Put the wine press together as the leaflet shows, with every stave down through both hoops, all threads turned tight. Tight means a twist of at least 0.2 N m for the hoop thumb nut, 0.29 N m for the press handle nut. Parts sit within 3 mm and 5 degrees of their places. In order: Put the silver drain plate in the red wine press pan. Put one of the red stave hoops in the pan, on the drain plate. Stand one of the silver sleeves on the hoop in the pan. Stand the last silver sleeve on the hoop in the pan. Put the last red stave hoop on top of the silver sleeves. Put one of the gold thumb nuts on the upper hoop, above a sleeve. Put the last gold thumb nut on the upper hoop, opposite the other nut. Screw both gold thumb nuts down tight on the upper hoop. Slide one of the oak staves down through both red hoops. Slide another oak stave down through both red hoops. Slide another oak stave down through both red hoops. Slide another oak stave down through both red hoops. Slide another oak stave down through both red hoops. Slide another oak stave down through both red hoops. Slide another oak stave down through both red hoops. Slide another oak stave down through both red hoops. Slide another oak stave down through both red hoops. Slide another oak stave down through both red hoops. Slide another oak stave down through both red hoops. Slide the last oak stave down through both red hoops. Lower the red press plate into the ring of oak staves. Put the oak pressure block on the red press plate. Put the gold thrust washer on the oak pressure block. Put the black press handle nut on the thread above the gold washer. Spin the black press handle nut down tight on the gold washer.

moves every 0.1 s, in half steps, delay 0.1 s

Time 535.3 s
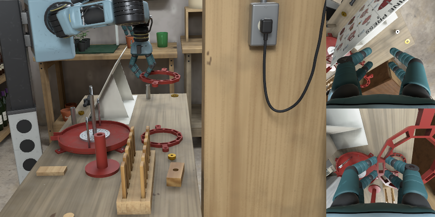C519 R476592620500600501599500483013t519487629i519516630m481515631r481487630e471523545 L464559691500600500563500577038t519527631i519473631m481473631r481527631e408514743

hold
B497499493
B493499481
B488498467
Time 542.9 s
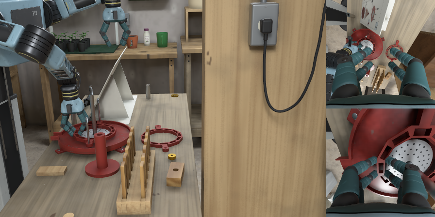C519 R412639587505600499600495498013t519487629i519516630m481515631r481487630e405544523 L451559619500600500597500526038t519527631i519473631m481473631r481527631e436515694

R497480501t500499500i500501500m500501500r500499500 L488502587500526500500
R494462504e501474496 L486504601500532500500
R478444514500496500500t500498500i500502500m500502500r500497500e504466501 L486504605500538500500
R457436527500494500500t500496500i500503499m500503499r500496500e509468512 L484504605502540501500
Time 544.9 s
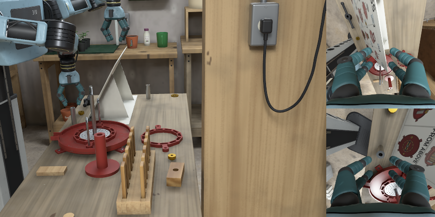C519 R400622629500600500597500523037t519473631i519527631m481527631r481473631e414544558 L447561661500600500598500478038t519527631i519473631m481473631r481527631e414525727

R498520499
R499540497e498514506
R499550497e497520508
R499550497e497520509
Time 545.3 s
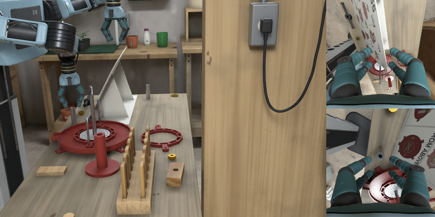C519 R400626629500600500597500523037t519473631i519527631m481527631r481473631e414546559 L446561661500600500598500478038t519527631i519473631m481473631r481527631e414525727

R499532497
R496516499
hold
Rt500505500i500496500m500495500r500504500
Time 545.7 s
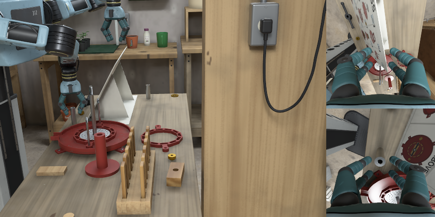C519 R400632629500600500597500523037t519473631i519527631m481527631r481473631e413548560 L447561661500600499598500478038t519527631i519473631m481473631r481527631e414525727

hold
Rm500495500
Rt500505500i500496500m500495500r500504500
Rt500504500i500496500m500495500r500504500
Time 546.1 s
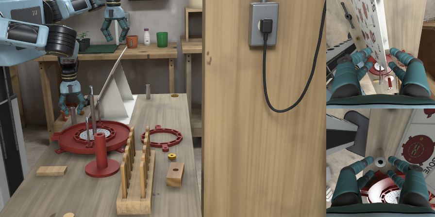C519 R400632629500600500597500523029t519478631i519523631m481522631r481477631e413548560 L447561661500600499598500478038t519527631i519473631m481473631r481527631e414525727

Rt500504500i500496500m500495500
Rt500504500i500496500m500495500r500504500
Rt500504500i500496500m500495500r500504500
Rt500504500i500496500m500495500
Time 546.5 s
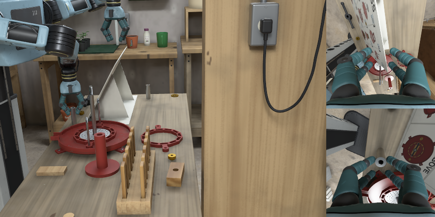C519 R400632629500600500597500523020t519483631i519519631m481517631r481481631e413548560 L447561661500600499598500478038t519527631i519473631m481473631r481527631e414525727

Rt500499500i500501500m500495500r500504500
Rm500495500r500504501
Rm500495500
Rm500495500r500504500
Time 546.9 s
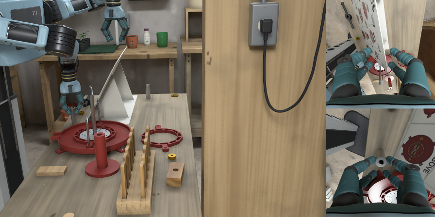C519 R400632629500600500597500523021t519483631i519519631m481511631r481485631e413548560 L447561661500600499598500478038t519527631i519473631m481473631r481527631e414525727

Rm500495500r500505500
Rm500495500r500506500
Rr500505500
Rr500505500
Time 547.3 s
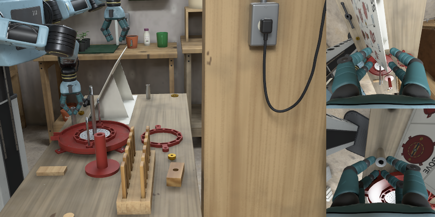C519 R400632629500600500597500523021t519482631i519520631m481506631r481490631e413548560 L447561661500600499598500478038t519527631i519473631m481473631r481527631e414525727

Rt500501500i500499500m500498499r500502499
Rt500507498i500490497m500490495r500510495
Rt500505500i500496500m500498499r500504499
Rt500501500i500499500r500502499
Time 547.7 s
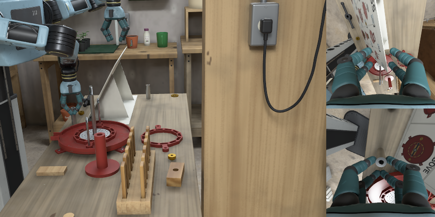C519 R400632629500600500597500523017t519484631i519518631m481505631r481492631e413548560 L447561661500600499598500478038t519527631i519473631m481473631r481527631e414525727

Rt500505498i500491497m500490495r500510496
Rt500511495i500482492m500482490r500518490
Rt500514493i500478490m500478487r500522487
hold
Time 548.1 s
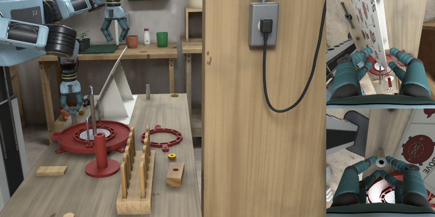C519 R400632629500600500597500523015t519486630i519517630m481504630r481494630e413548560 L447561661500600499598500478038t519527631i519473631m481473631r481527631e414525727

Rt500513495i500479491m500478488r500522488
hold
hold
hold
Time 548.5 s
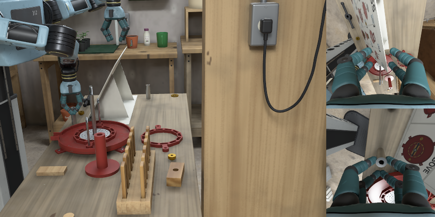C519 R400632629500600500597500523015t519486630i519517630m481504631r481493631e413548560 L447561661500600499598500478038t519527631i519473631m481473631r481527631e414525727

hold
R499498497
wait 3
R497482497
R499464491502502501500
R506444470502508501500
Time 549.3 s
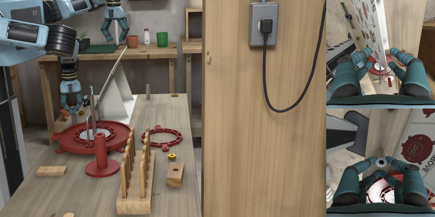C519 R400629629500600500597500523015t519486630i519517630m481504631r481493631e414547559 L447561661500600499598500478038t519527631i519473631m481473631r481527631e414525727

R516434448500514500500
R523422428500520500500
R527416416500524500500
R529412411499528502500e483442403
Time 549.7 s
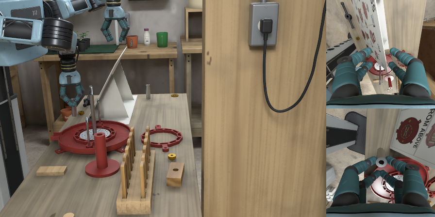C519 R404616618500600501599499512015t519486630i519517630m481504631r481493631e414539545 L447561661500600499598500478038t519527631i519473631m481473631r481527631e414525727

R528414408497532501500
R529416406497534501500
R529420404497534501500
R532420403497536501500
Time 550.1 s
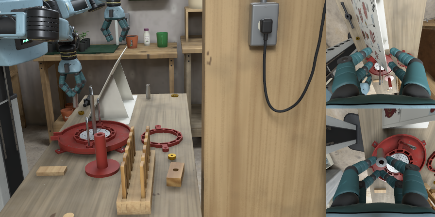C519 R409601601500600501600500492015t519486630i519517630m481504631r481493631e407529526 L447561661500600499598500478038t519527631i519473631m481473631r481527631e413525727

R533422401497536501500
R534426397497536501500
R535436396497534501500
R537454390498534499500e422484426
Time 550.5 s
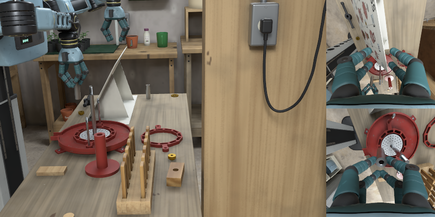C519 R415588584500600501596500471015t519486630i519517630m481504631r481493631e395524510 L447561661500600499598500478038t519527631i519473631m481473631r481527631e413525727

R538476386498532499500e423494435
R541508385498530499500e430510446
R539532391497526501500e439520455
R531550411497522501500
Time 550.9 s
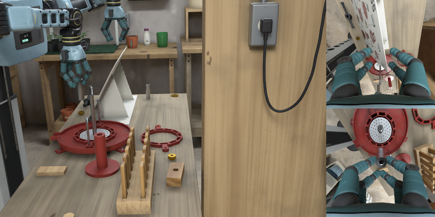C519 R423587564500600501589500454015t519486630i519517630m481504631r481493631e382525499 L446561661500600499598500478038t519527631i519473631m481473631r481527631e413525727

R520550437498516499500
R510536465
hold
R499504496
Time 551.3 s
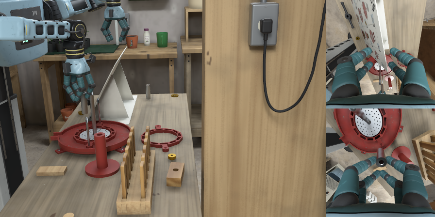C519 R426594556500600500585500448015t519486630i519517630m481504631r481493631e378528497 L447561661500600500598500478038t519527631i519473631m481473631r481527631e414525727

R498500499500500500500
hold
hold
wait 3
R499508502497500497500
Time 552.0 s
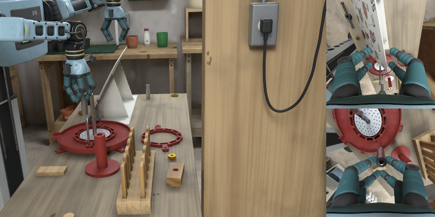C519 R426594556500600500585500448015t519486630i519517630m481504631r481493631e378528497 L446561661500600500598500478038t519527631i519473631m481473631r481527631e414525727

R501518503
R501524503497500497500
R499524502
hold
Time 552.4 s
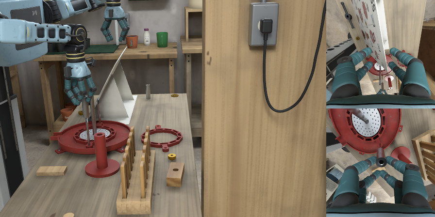C519 R426598556501600499585498448015t519486630i519517630m481504631r481493631e379529497 L447561661500600500598500478038t519527631i519473631m481473631r481527631e414525727

R496506499
hold
hold
hold
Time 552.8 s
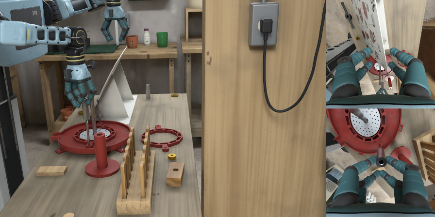C519 R426599556502600498585498448015t519486630i519517630m481504631r481493631e379530497 L446561661500600500598500478038t519527631i519473631m481473631r481527631e414525727

R497522501
R497546501
R496568501
R496574499
R498578499499500497500e513526507
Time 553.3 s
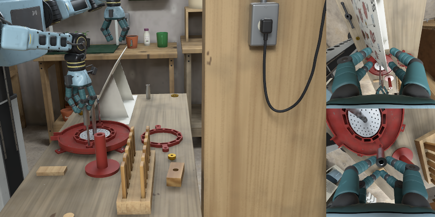C519 R426608556501600498585498448015t519486630i519517630m481504631r481493631e381534498 L447561661500600500598500478038t519527631i519473631m481473631r481527631e414525727

R498578499e514528509
R498568499e512526508
R497556501e510524508
R496534501e505514504
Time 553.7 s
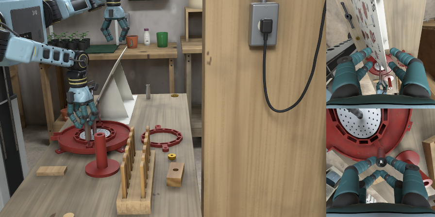C519 R426621556502600498585497448015t519486630i519517630m481504631r481493631e383539500 L446561661500600500598500478038t519527631i519473631m481473631r481527631e413525727

Re503506503
hold
R498500499
R498500499
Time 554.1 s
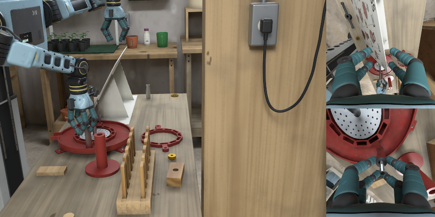C519 R426624556502600498585497448015t519486630i519517630m481504631r481493631e383540500 L446561661500600500598500478038t519527631i519473631m481473631r481527631e413525727

Rt500509496i500483493m500483490r500517491
Rt500503499i500494498m500494497r500506497
Rt500499500i500501500m500501500r500499500
Rt500497500i500503500m500503500r500497500
Rt500495500i500505500m500505500r500495500
Rt500488500i500512500m500518500r500485500
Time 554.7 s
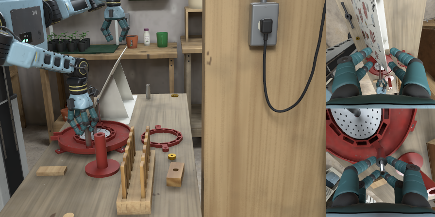C519 R426624556502600498585497448020t519484630i519519630m481506631r481491631e383540500 L446561661500600500598500478038t519527631i519473631m481473631r481527631e413525727

Rt500491501i500510501
Rt500496501i500504501
Ri500497501
Ri500496500
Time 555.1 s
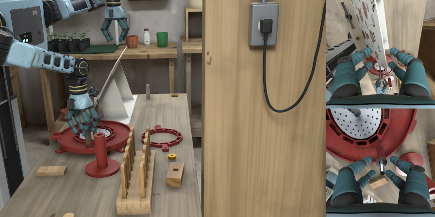C519 R426624556502600498585497448037t519475631i519528631m481522631r481478631e383540500 L446561661500600500598500478038t519527631i519473631m481473631r481527631e413525727

R498496499r500499500 L501502504
R498482499 L513510524500488500500
R497464501 L528522548500472500500
R497440501 L542534572500454500500
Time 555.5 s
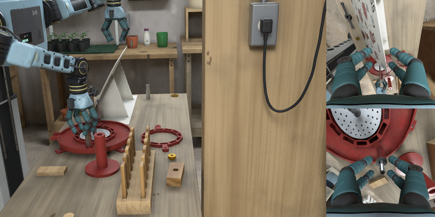C519 R426623556502600498585497448033t519476631i519525631m481524631r481476631e383539499 L448562663500600499598500482038t519527631i519473631m481473631r481527631e412527729

R496422499t500497500i500503500m500504500r500497500 L552540588501444498500
R497416478 L558542595503434499500
R498422451501500503500m500503500r500497500 L557544596503430499500
R500446417i500501500e435476469 L558546595503424499500
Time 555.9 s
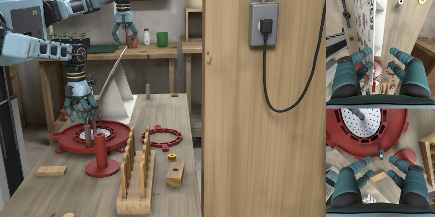C519 R426609554503600498585496448037t519473631i519527631m481526631r481474631e377534496 L458570678499600499599501517038t519527631i519473631m481473631r481527631e405530733

R499474396e430486471 L558548593503422499500
R498494385501500503500 L557552590503420499500
R499504383 L554558589503420499500
R500506381501500503500 L553566584503422497500
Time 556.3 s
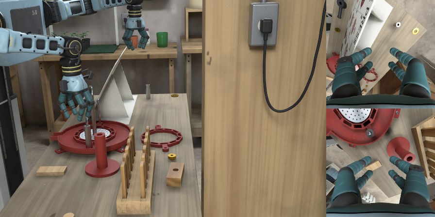C519 R426605536501600500585499448038t519473631i519527631m481527631r481473631e364532491 L468579695499600499580501560038t519527631i519473631m481473631r481527631e403532734

R499508383 L550574581503426497500
R499508394 L546582575501432496500
R499508413 L541586570501440496500
R498504446 L530584553501454498500
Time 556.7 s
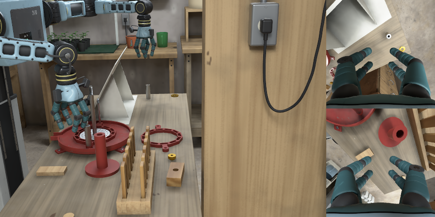C519 R426606516501600501585500448038t519473631i519527631m481527631r481473631e355534489 L477592709499600499546501589038t519527631i519473631m481473631r481527631e405534733

L520574534503468499500e520506490
R498500493 L510548519
L504522508
L499506502501498498500
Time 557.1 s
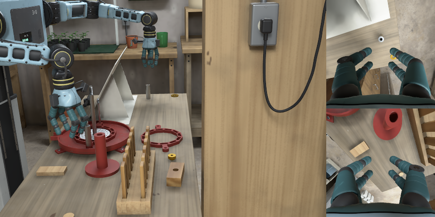C519 R426607511500600500585500448038t519473631i519527631m481527631r481473631e354533489 L481604715499600500529500596038t519527631i519473631m481473631r481527631e408535732

hold
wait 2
L498498499
L499496497
hold
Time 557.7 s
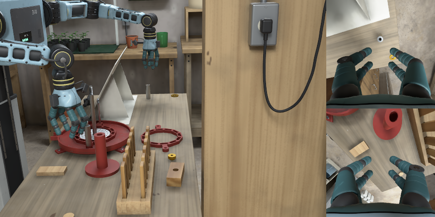C519 R426607511500600500585500448038t519473631i519527631m481527631r481473631e355533489 L481605715500600500529500596038t519527631i519473631m481473631r481527631e408535732

hold
hold
hold
Le500492500
hold
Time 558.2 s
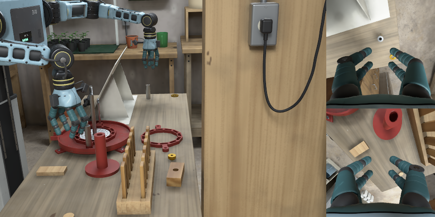C519 R426607511500600500585500448038t519473631i519527631m481527631r481473631e355533489 L481604715500600500529500596038t519527631i519473631m481473631r481527631e408535732

Le503484499
L496500499
hold
hold
L498498499
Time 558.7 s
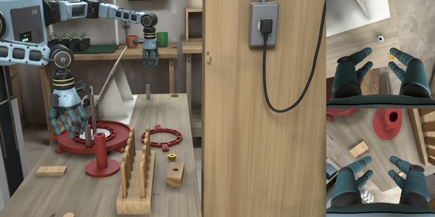C519 R426607511500600500585500448038t519473631i519527631m481527631r481473631e355533489 L481604715500600500529500596038t519527631i519473631m481473631r481527631e408535732

Le503486499
Le503486499
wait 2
L497522501
L497544501
L497562501
L497564501
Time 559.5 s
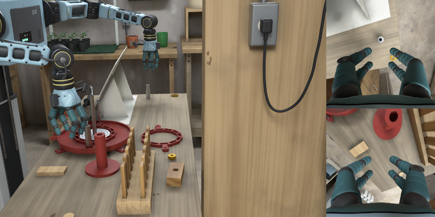C519 R426607511500600500585500448038t519473631i519527631m481527631r481473631e355533489 L481609715499600500529500596038t519527631i519473631m481473631r481527631e409536731

L496564501499500497500
L496558501
L496540501
hold
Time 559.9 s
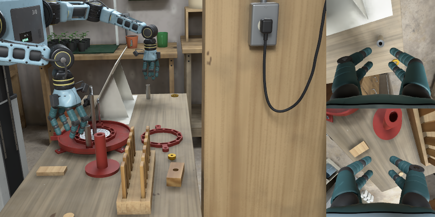C519 R426607511500600500585500448038t519473631i519527631m481527631r481473631e354533489 L481621715500600500529500596038t519527631i519473631m481473631r481527631e411538730

L498504499
hold
hold
L496518501
L494540500
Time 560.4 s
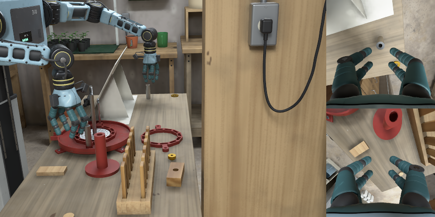C519 R426607511500600500585500448038t519473631i519527631m481527631r481473631e355533489 L481622715500600500529500596038t519527631i519473631m481473631r481527631e411539729

L494552500
L496550501500498500500
L497532501
hold
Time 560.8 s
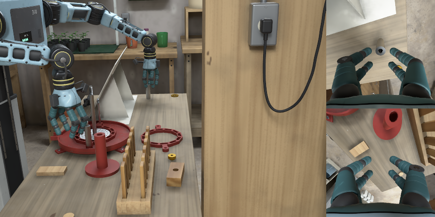C519 R426607511500600500585500448038t519473631i519527631m481527631r481473631e355533489 L480631715500600500528500596038t519527631i519473631m481473631r481527631e413541728

L496502499
Lt500495500i500505500m500505500r500495500
hold
Lt500495500i500505500m500505500r500495500
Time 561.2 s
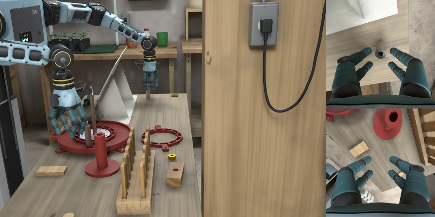C519 R426607511500600500585500448038t519473631i519527631m481527631r481473631e354533489 L480632715500600500528500596034t519525631i519475631m481475631r481525631e413541728

Lt500495500i500505500m500505500r500495500
Lt500495500i500505500m500505500r500495500
Lt500495500i500505500m500505500r500495500
Lt500495500i500505500m500505500r500495500
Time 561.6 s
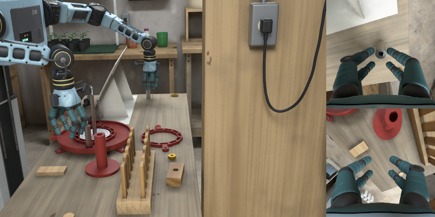C519 R426607511500600500585500448038t519473631i519527631m481527631r481473631e355533489 L480632715500600500528500596022t519519631i519481631m481481631r481519631e413541728

Lt500495500i500505500m500505500r500495500
Lt500500499i500501500m500505500r500495500
Lt500501500m500505500r500495500
Lm500505500r500495500
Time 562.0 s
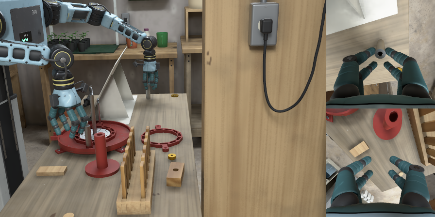C519 R426607511500600500585500448038t519473631i519527631m481527631r481473631e355533489 L480632715500600500528500596019t519517631i519482632m481486631r481514631e413541728

Lm500505500r500495500
Lm500505500r500495500
Lm500505500r500495500
Lm500505500r500495500
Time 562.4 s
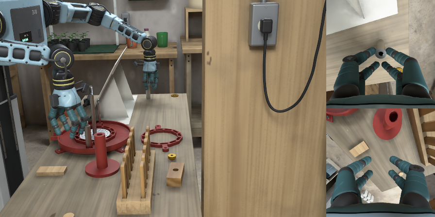C519 R426607511500600500585500448038t519473631i519527631m481527631r481473631e355533489 L480632715500600500528500596020t519518632i519482632m481492631r481509631e413541728

Lt500493498i500509497m500507497r500493497
Lt500488495i500518493m500514492r500486492
Lt500484493i500524489m500521487r500480487
Lm500520488
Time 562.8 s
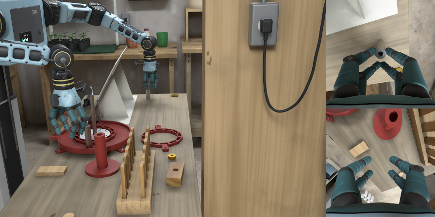C519 R426607511500600500585500448038t519473631i519527631m481527631r481473631e355533489 L480632715500600500528500596016t519516631i519484631m481494631r481506630e413541728

Li500524489r500480489
Lr500481489
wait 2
L497482501
L497462501500502500500
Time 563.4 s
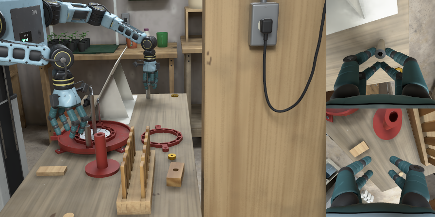C519 R426607511500600500585500448038t519473631i519527631m481527631r481473631e355533489 L480632715500600500528500596015t519515630i519484631m481495630r481505630e413541728

L498436499500506500500
L499414497500510500500
L497394497500512500500
L499380497500514500500
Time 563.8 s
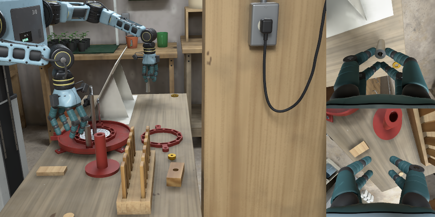C519 R426607511500600500585500448038t519473631i519527631m481527631r481473631e355533489 L480618715501600500533500594015t519515630i519484631m481495630r481505630e409538731

L497374497499516502500
L498372495501518503500
L496374488501518503500
Re503500499 L495376477499518502500e503476499
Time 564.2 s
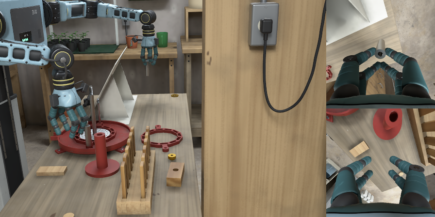C519 R426607511500600500585500448038t519473631i519527631m481527631r481473631e355533489 L480596714501600500542500591015t519515630i519484631m481495630r481505630e406534733

L491386454499520502500e511478493
L489402428499520502500e517478487
L485426404500520500500
L484446388500520500500
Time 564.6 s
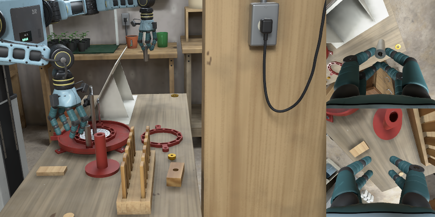C519 R426607511500600500585500448038t519473631i519527631m481527631r481473631e354534489 L479578703501600500553500585015t519515630i519484631m481495630r481505630e408530732

R498498499 L483462380499522502500
L483470375499522502500
L481474373499522502500
L479474374499522502500t500487495i500525488e554480455
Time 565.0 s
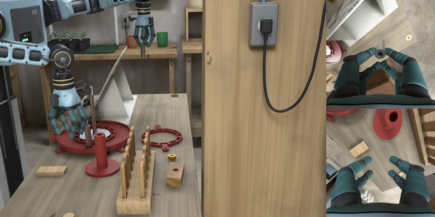C519 R426607511500600500585500448038t519473631i519527631m481527631r481473631e354534489 L476572681500600500564499577015t519515630i519484631m481495630r481505630e415528727

L476474375499524502500e553476451
L471474377498524499500
L462474380498524499500
L449474385498522499500
